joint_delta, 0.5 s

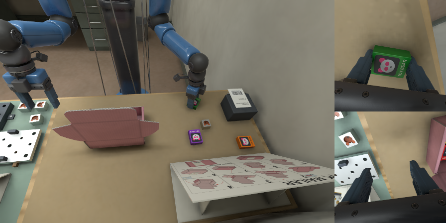R joints 5 -8 127 1 -104 -4, 419 -242 152, 26 0 -97, 1 100 0, 71. L joints 24 -15 110 -4 -88 30, 336 347 18, 8 11 -99, -81 58 0, 61. Torso joints 746. Base. Camera 790 111 623, -55 14 -83, 12 99 8

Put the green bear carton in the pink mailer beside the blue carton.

L424481650502372471498 B500500500
